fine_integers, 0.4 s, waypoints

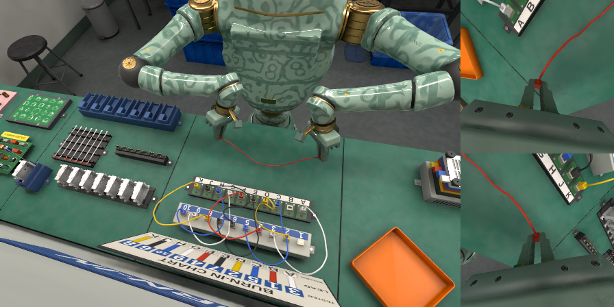R 356 -146 114, 22 -22 -95, 81 -50 30, 13. L 364 221 110, 22 23 -95, -82 -49 -31, 13. Base. Camera 812 88 818, -47 -21 -86, -26 96 -9
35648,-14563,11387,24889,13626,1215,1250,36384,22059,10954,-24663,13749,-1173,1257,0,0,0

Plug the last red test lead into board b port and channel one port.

39667,-9865,13518,27469,8721,6739,45,40846,19677,12340,-27341,8700,-6730,0,27,-1,1
